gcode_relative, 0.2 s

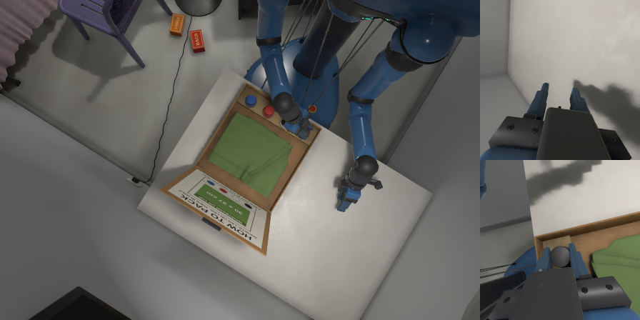R 342 125 77, 4 60 -80, 100 -6 0, 35. L 513 380 103, 60 19 -78, -75 -22 -63, 44. Base. Camera 632 -10 1445, -4 -2 -100, -52 86 0

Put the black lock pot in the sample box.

T1 G91 G1 X0.1 Y0.2 Z-2.4 A0.0 B0.0 C0.0 S32.5
